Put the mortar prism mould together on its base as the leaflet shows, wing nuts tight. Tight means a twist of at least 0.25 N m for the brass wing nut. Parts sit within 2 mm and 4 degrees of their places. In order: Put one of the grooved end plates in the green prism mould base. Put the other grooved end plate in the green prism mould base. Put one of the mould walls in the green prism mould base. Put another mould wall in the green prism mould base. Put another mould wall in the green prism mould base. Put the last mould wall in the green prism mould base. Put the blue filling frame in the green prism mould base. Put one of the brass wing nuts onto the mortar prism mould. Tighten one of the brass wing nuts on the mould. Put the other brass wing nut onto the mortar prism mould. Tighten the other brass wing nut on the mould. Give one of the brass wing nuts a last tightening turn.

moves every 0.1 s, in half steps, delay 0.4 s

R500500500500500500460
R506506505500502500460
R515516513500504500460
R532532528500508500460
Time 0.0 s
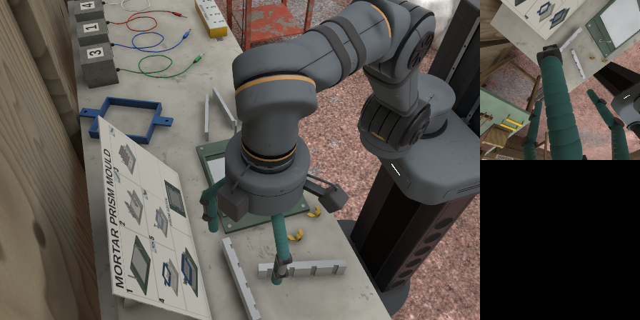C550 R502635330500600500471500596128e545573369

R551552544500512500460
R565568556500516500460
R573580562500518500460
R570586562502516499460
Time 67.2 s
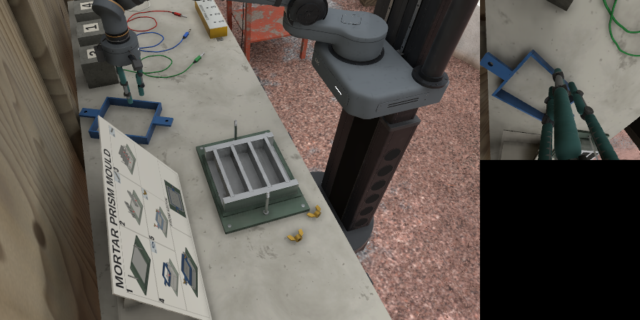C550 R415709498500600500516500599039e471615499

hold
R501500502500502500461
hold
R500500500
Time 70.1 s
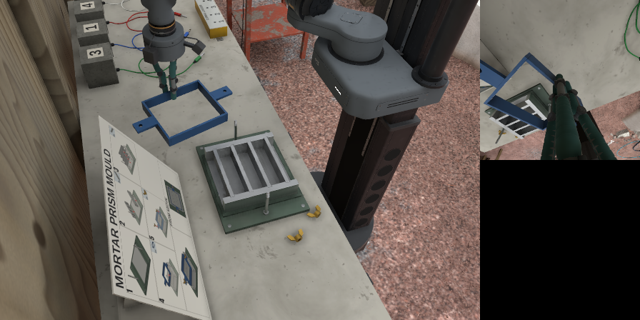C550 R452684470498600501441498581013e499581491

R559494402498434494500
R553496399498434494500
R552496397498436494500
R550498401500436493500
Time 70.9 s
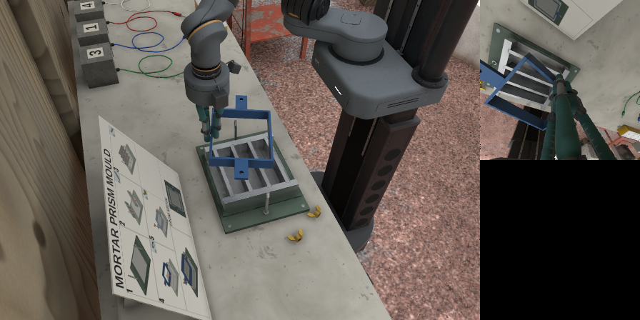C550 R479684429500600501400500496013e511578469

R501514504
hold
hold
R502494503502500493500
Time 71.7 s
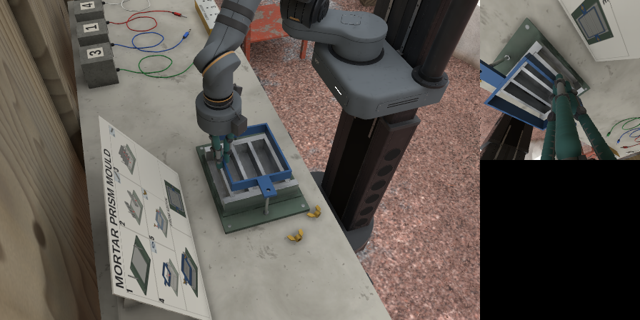C550 R485693418500600500404500471013e512584457

R502494503
hold
hold
hold
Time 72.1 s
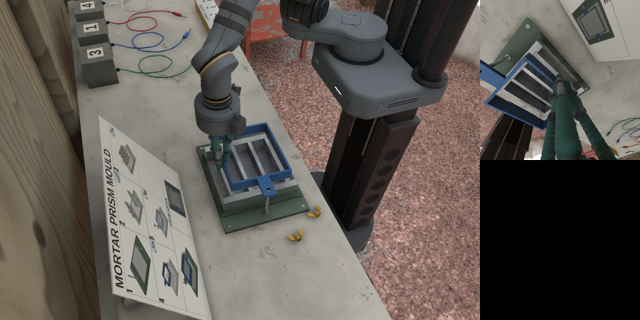C550 R485693418502600501404502471013e511584457

R504494502
hold
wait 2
R504498505502498493500
R504502505504498492500
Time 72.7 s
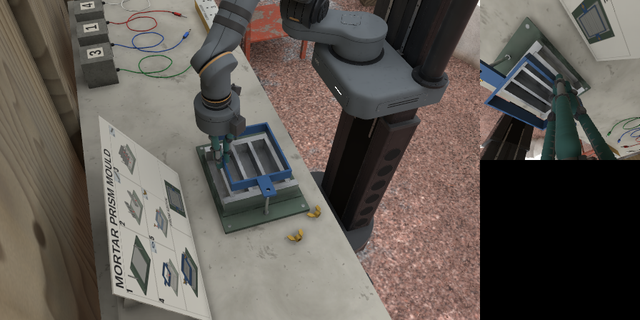C550 R485693418502600501404502471013e511584457

R501504504504500492500
R501504502
R502504503
R502502503
R502498503
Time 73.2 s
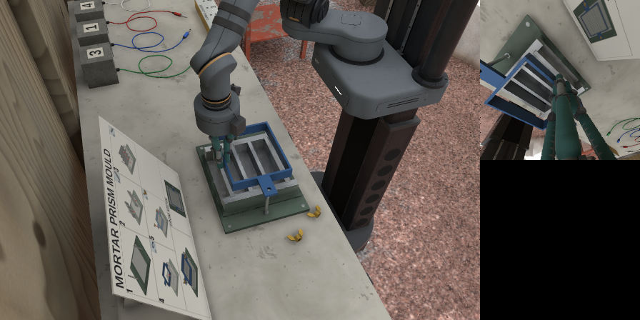C550 R485694418503600501405503470013e510585456

hold
hold
R504504502
R503514500
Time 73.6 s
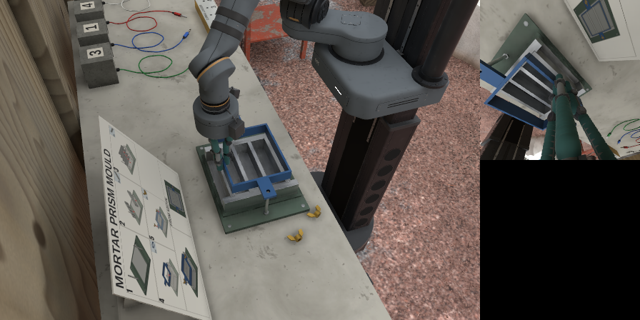C550 R485696418504600502404504471013e509586455

R501514502e493516498
R501508502
R502506503
R504504502
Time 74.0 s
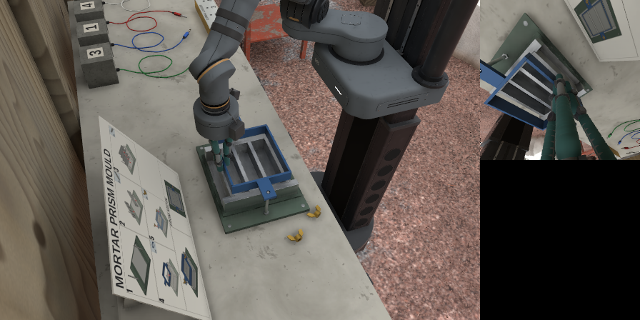C550 R485697418504600502404504471013e509586455

R504502502
hold
hold
R500494500
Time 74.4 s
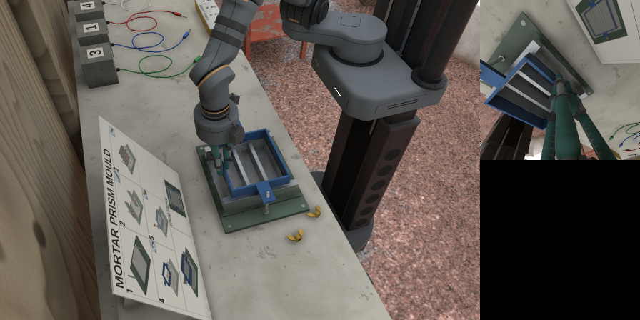C550 R485701418504600502404504471013e509589455

hold
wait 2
R501500502500500500521
hold
hold
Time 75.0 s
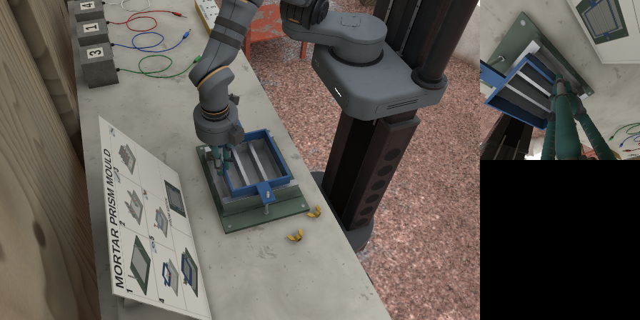C550 R485701418504600502404505471013e508589454

hold
hold
hold
R503500500
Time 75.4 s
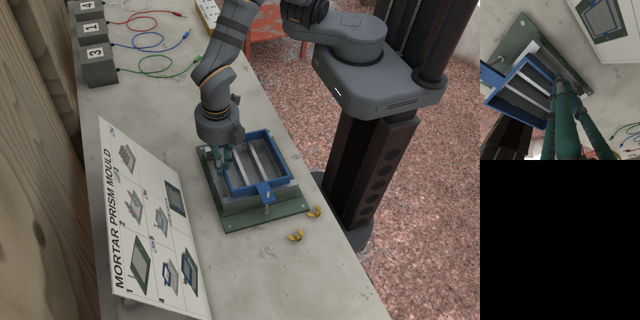C550 R485701419503600502404503471019e509589454

hold
hold
hold
hold
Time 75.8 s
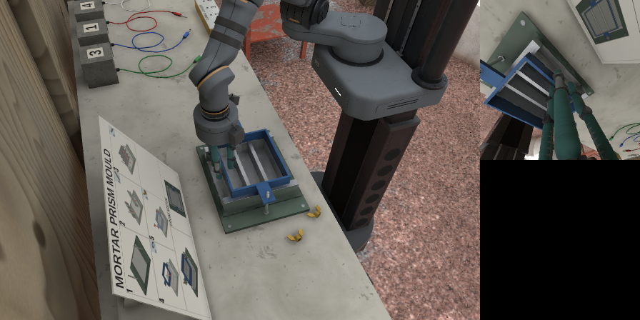C550 R485701418504600502404504471034e508589454

hold
R497500500
hold
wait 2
R500488500
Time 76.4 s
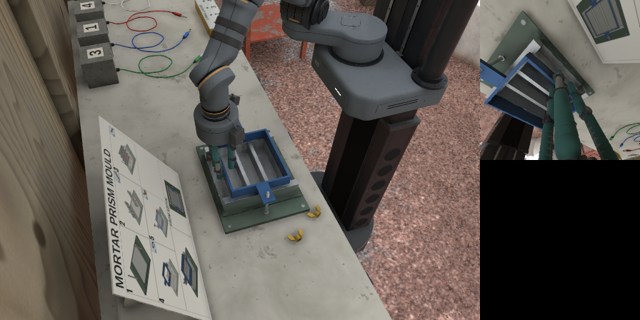C550 R485701418504600502404505471034e508589454

R503470500
R511444491500504500500
R524428479500508500510
R550442454500518503500
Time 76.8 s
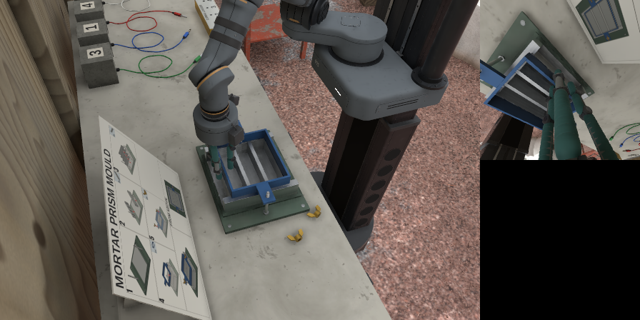C550 R485701418504600502404505471034e508590454

R576468432500528503500
R591490418501532502500
R591498415500534503500
R591500415498534501500
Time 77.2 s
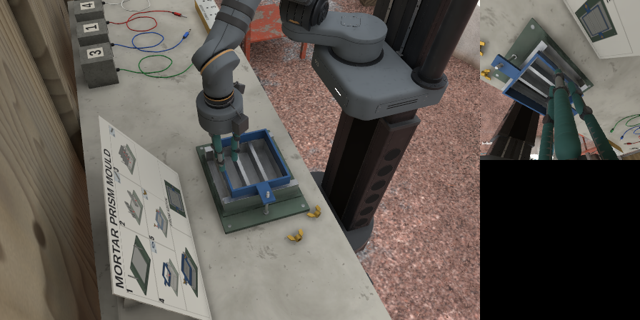C550 R490687413503600501403503478041e514582455

R591500418498534501500
R589502419498534501500
R586506422500532503500
R568524438498524501500
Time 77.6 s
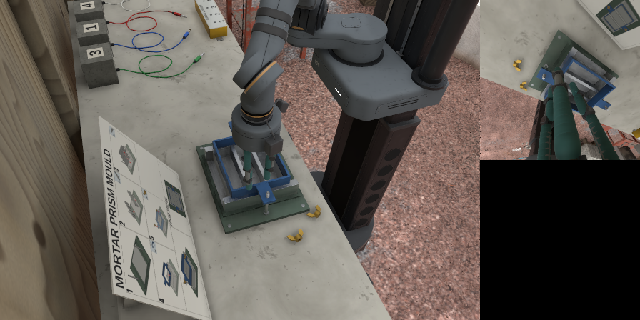C550 R507686397501600501400501500044e522582447

R547544456498516501500e524538459
R521564479499510498500
R504576495499504498500
R497564500
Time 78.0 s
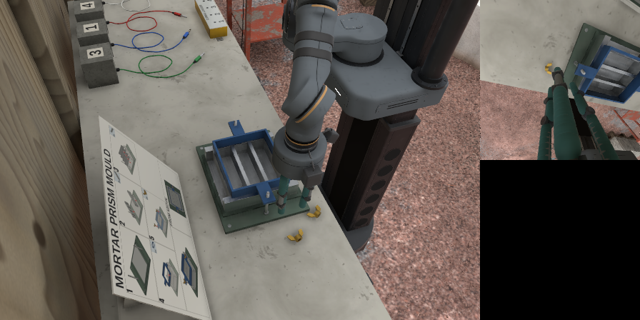C550 R526687380500600500403500523044e532585433

R498542501
R498518501
hold
R498500501
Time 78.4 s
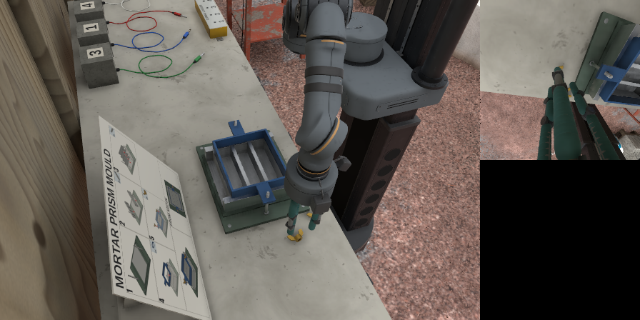C550 R531703376500600501404500529044e535596424

hold
R501502502500500500478
R504506505
R507512512498502501500
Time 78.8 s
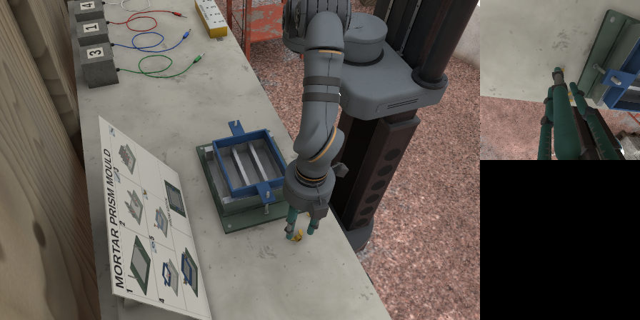C550 R530705376500600500404500529044e535597424

R510516520498504501500
R510518523500504500500
R509522521500504500500
R508524517
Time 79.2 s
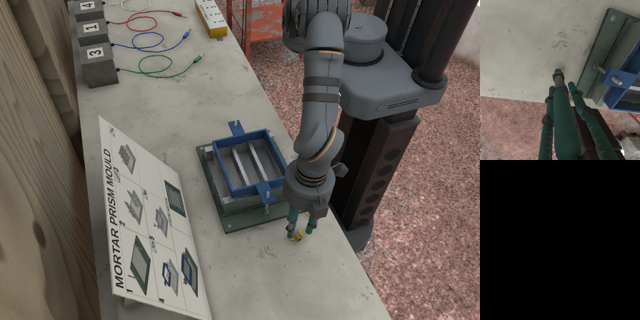C550 R531706377500600500404500529032e535597424

R506524511500502500500
R504526505
R501524502
R500520500
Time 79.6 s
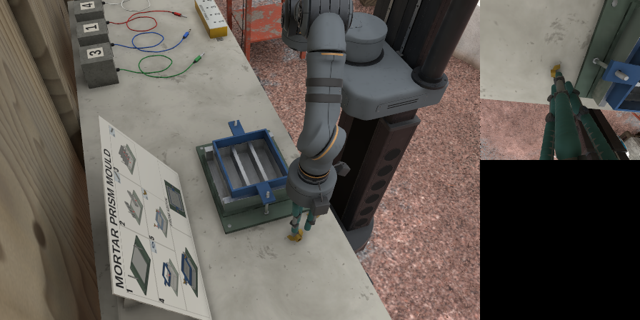C550 R533711381499600500405500532022e536598426

hold
hold
hold
R500500500500500500478
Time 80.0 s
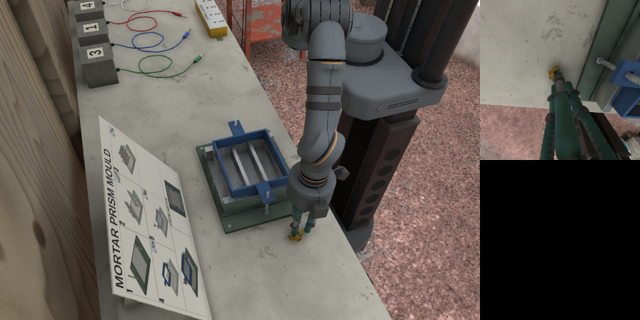C550 R534716382499600500406500533022e537601425

hold
hold
hold
hold
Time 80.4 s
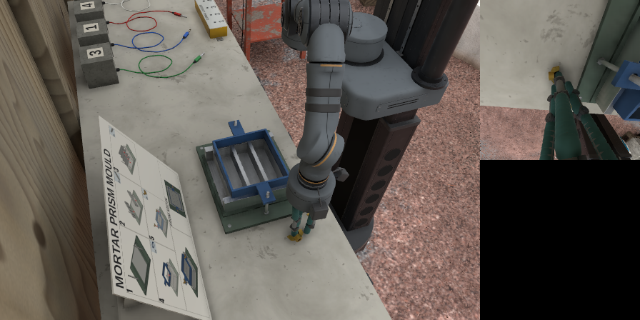C550 R534716382499600499406500533022e536601425

hold
hold
hold
R500484500
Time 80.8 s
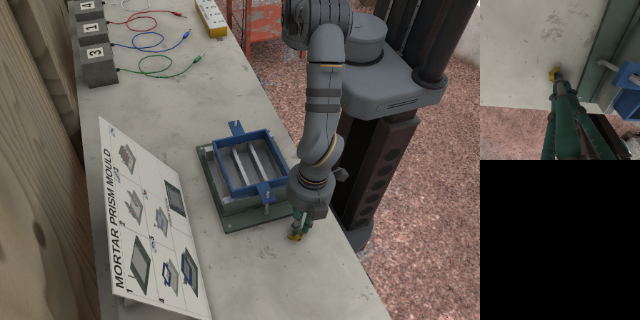C550 R534717382499600500406500533012e536601425

R500470500504498502500
R497470500521484511500
R493476498538470524500
R494484495547464535500
R495490496546462540500
